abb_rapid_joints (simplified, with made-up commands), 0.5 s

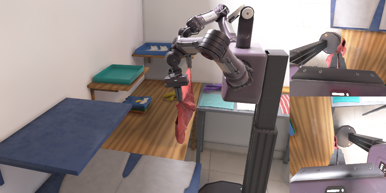R joints 157 36 -124 121 -76 58 74, 341 -159 1189, -17 0 -99, -99 0 17, 2. L joints 152 47 -132 127 -79 46 66, 339 221 1125, -19 0 -98, 98 -1 -19, 3. Torso joints 759. Base. Camera 161 1365 1624, 28 -88 -39, -96 -29 -3
T_ROB_R: MoveAbsJ [156.7,35.7,-124.5,121.3,-76.5,57.8,73.6], v10, fine, tool0;
T_ROB_R: g_MoveTo 2.4;
T_ROB_L: MoveAbsJ [151.8,47.0,-131.5,126.6,-79.4,45.7,65.6], v10, fine, tool0;
T_ROB_L: g_MoveTo 3.4;
Set_torso [758.7];
Set_base [0.0,0.0,0.0];

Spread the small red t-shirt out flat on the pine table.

T_ROB_R: MoveAbsJ [149.7,35.7,-126.9,120.4,-70.0,44.1,76.1], v150, fine, tool0;
T_ROB_R: g_MoveTo 0.0;
T_ROB_L: MoveAbsJ [144.6,45.1,-134.8,123.1,-71.3,33.5,67.0], v150, fine, tool0;
T_ROB_L: g_MoveTo 2.0;
Set_torso [757.4];
Set_base [-0.2,0.2,0.0];
